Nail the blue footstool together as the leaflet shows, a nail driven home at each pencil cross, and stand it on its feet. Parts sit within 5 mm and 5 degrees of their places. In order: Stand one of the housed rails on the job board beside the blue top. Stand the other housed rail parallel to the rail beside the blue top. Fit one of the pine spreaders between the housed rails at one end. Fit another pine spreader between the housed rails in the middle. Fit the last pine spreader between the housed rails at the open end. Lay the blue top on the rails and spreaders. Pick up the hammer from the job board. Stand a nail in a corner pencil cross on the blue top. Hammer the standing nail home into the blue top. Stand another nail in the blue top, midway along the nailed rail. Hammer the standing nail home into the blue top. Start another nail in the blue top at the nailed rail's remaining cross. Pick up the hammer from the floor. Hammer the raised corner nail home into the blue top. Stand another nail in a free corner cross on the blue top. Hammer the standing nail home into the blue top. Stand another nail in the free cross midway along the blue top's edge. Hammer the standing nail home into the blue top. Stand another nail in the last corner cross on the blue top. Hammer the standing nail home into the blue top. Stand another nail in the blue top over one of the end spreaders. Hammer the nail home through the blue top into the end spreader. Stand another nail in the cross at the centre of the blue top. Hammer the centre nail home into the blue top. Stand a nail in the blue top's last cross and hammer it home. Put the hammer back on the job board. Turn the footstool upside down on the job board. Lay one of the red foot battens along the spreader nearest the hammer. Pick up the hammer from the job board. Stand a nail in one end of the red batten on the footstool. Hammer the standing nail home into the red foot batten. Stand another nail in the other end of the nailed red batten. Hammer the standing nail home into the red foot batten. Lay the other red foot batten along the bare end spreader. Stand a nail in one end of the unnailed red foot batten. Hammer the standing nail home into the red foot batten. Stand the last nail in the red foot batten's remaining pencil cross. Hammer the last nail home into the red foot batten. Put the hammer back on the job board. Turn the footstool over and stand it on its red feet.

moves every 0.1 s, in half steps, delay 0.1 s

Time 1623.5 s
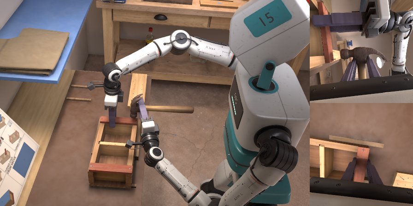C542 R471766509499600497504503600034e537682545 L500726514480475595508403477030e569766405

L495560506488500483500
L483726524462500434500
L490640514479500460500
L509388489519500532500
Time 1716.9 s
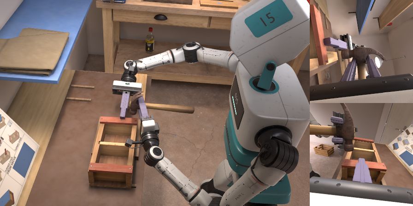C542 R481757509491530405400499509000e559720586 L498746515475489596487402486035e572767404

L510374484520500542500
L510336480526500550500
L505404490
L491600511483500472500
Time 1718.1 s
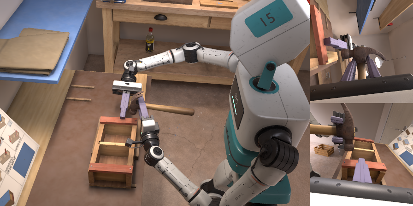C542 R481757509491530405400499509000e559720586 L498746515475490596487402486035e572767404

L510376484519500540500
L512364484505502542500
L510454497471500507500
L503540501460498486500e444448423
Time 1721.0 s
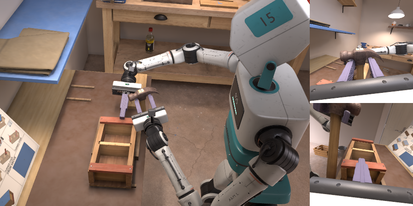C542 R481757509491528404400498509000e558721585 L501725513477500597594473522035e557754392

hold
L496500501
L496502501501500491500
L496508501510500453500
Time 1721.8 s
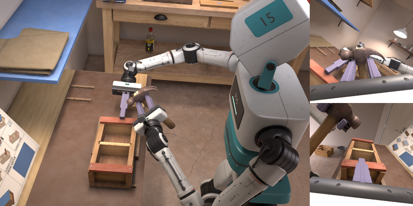C542 R481757509491528404400498509000e558721585 L501728513477500597556418514032e560757393

L494536502526500397500
L496526501515500436500
L496508501505500477500
hold
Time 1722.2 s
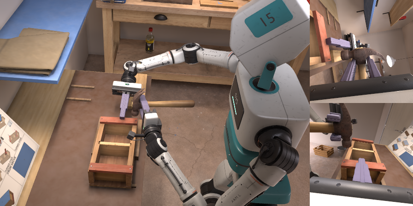C542 R481757509491528404400498509000e558721585 L501734513477500597500400500032e563760395

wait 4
L494502502
hold
hold
hold
L494474502524502509500e529528539
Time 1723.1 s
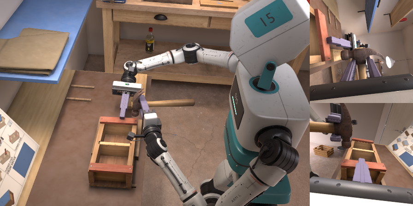C542 R481757509491528404400498509000e558721585 L500734513477500597500400500032e563760395

L492446501548504520500e565556599
L491448497546502519500e565550612
L492474496525498511500
L490562507495498483500
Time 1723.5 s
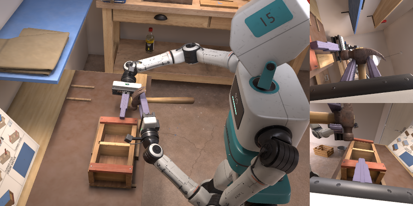C542 R481757509491528404400498509000e558721585 L500724512480471594511405473032e574769413

L479710526466500439500
L483686520471500448500
L502440493512500517500
L509354481524500549500
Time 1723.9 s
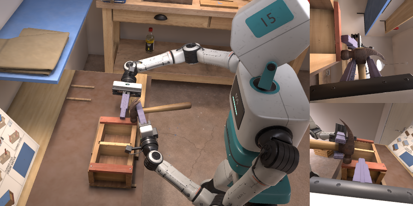C542 R482757509491529405400498508000e558721585 L498745515475486596491402484033e576769410

L503356484525500538500
L497520503496502493500
L480704523469500441500
L481684521473500448500e510502474
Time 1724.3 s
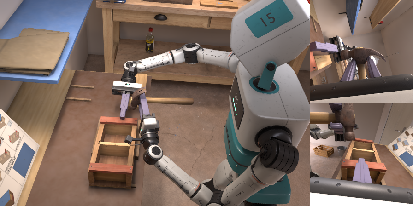C542 R481757509491528404400498509000e558721585 L499736514478480595500402479032e575769410

L502436493512500519500
L511352482525500551500
L504356486525500538500
R510558505515500495500 L497520503496500493500
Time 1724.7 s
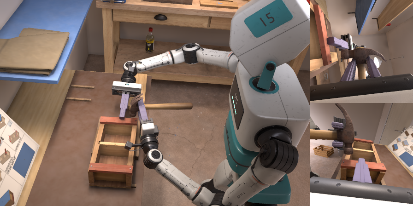C542 R481757509491528404400498509000e558721585 L499727513480472594510404473032e573768412

L480702523469500443500
L481682519473500448500
L500436494512500517500
L510352480525500551500
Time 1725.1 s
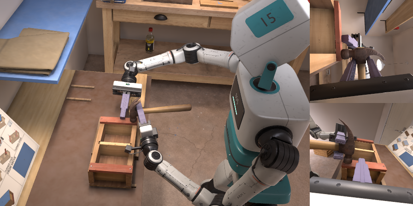C542 R482757509491529405400497509000e559721585 L498745515476487596490402484032e576769410

L505354484525500540500
L496518501498500494500e499498490
L478704524469500441500
L481684521473500448500
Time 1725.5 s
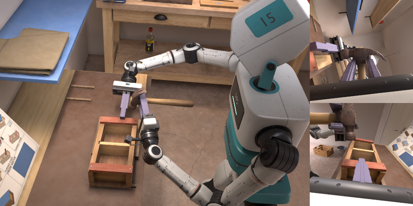C542 R481757509491528404400497509000e559721585 L499736514478479595500402479032e575769409

L502434493512498519500
L512352479525500551500
L505354482525500538500
L496518501498500492500
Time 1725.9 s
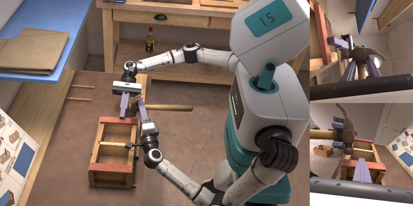C542 R481757509491528404400497509000e559721585 L499727513480472594510404474032e573768412

L478702524471500442500
L481684521474500450500
L502436493512500519500
L510354480524500549500e492498515
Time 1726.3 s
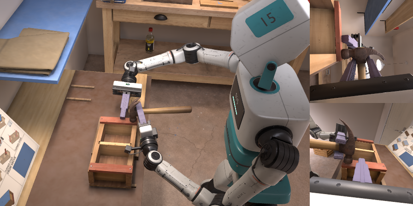C542 R482757509491529405400497509000e559721585 L498745515476486596490402484032e576769410

L503356484525498538500e485494517
L496518501496500495500
L480702523469500443500
L481682519473500448500
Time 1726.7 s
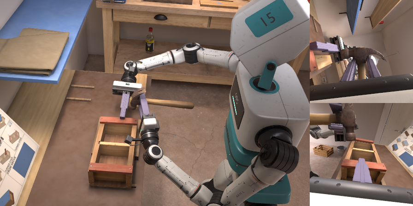C542 R481757509491528404400497509000e559721585 L499736514478480595500402479032e575769409

L502436493512500519500
L510352478525500551500
L503354484525498538500
L497518503496500493500
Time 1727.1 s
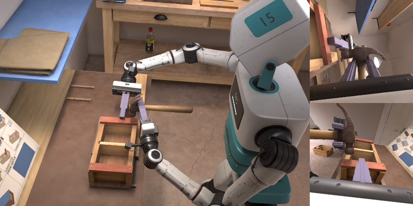C542 R481757509491528404400497509000e559721585 L499727513480472594510404473031e574768412

L480702523469500443500e513504469
L481684519473500448500
L501436491512500519500
L509350481526500550500
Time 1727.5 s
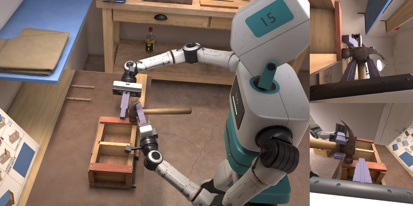C542 R482757509491529405400497509000e559721585 L498745515476487596490402485031e575769409

L503354484527500538500
L497518503496500493500
L480702523469498443500
L481682519474500450500
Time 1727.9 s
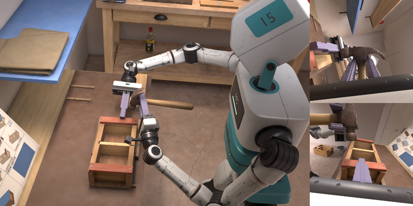C542 R481757509491528404400497509000e559721585 L499736514477480595500402479031e575769409

L502436493512500519500e495500506
L505360475516500543500
L508396485490502522500
L508512499457500491500
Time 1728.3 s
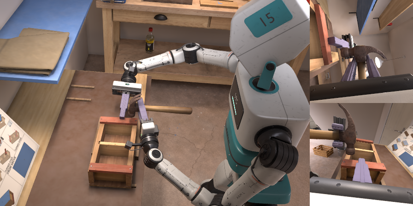C542 R481757509491528404400497509000e559721585 L500729513479479595507402480030e570766405

L498536501466496486500
L494512500489498493500
hold
hold
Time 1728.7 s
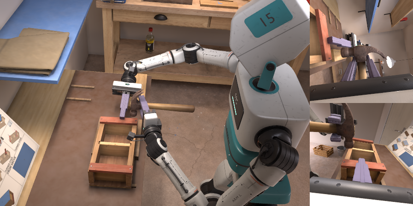C542 R481757509491528404400497509000e559721585 L500734513477500597500400500030e565762398

L515494501489500545500
L534486500479500593500
L535486499474500609500
L525490498474500609500
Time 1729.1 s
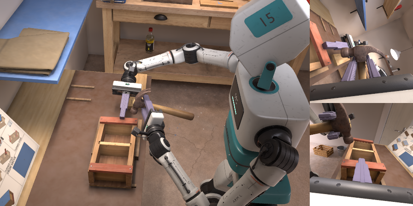C542 R481757509491528404400497509000e559721585 L506732513477500597544411510030e566762394

L516492499474502609500
L515494500475502600500
L506498500486500561500
L498500501497500522511
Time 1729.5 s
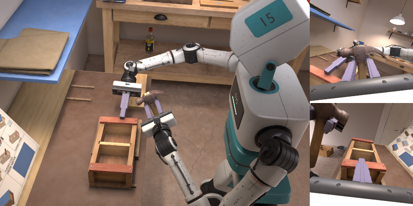C542 R481757509491528404400497509000e559721585 L511730513478500597593469522030e565759390

hold
L494502502499500498500
hold
hold
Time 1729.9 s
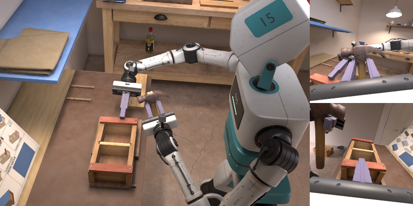C542 R481757509491528404400497509000e559721585 L510730513477500597594473522037e564759390

hold
L496500501500500500460
hold
hold
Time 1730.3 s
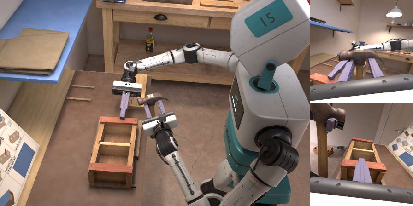C542 R481757509491528404400497509000e559721585 L511730513477500597594473522042e564759390

hold
hold
hold
L494502500501500491500
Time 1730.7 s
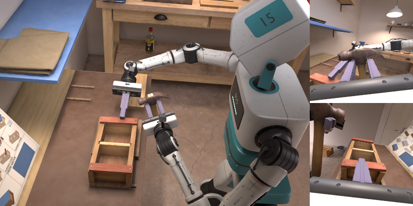C542 R481757509491528404400497509000e559721585 L511730513477500597594473522032e565759390

L487504500510500453500
L480508502520500412500
L473508502527500393500
L470510503526500389500
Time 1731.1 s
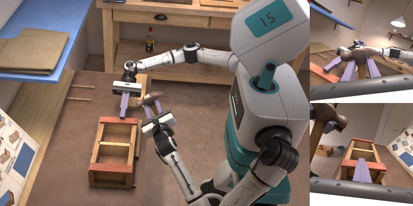C542 R481757509491528404400497509000e559721585 L508731513477500597572433517032e566761394

L461514504526500389500
L455516504524498398500
L469512501514498437500
L485504500504500480500
